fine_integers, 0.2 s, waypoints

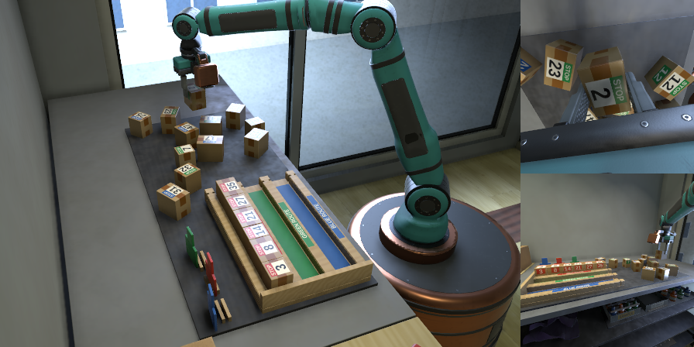R 817 -219 135, -1 0 -100, -90 -44 0, 50. Camera 677 1324 852, -4 -83 -56, -100 5 0
81735,-21936,13453,26613,-16653,-78,4952

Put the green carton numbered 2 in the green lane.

80268,-18028,15240,25059,-18901,-77,4736
